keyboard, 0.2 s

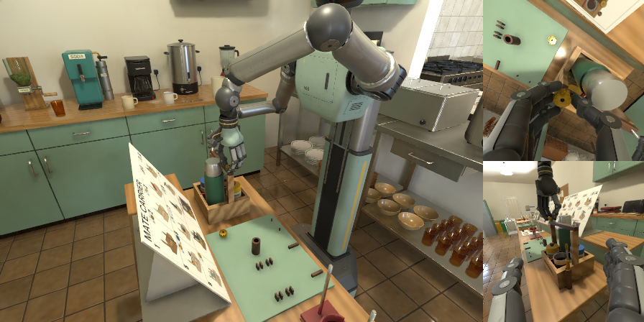R -74 494 1083, -7 3 -100, -100 1 8, 126, tips 0 -75 145, 23 74 147, 0 74 147, -23 74 147. L -42 446 786, 0 100 0, -79 0 61, 23, tips 0 20 145, 23 -11 146, 0 -21 148, -23 -11 145. Base. Camera 682, 0 48 88, 100 0 0

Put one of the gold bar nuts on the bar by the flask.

L> f1 e22 x15 thumb 0 0 -1 middle 0 1 0
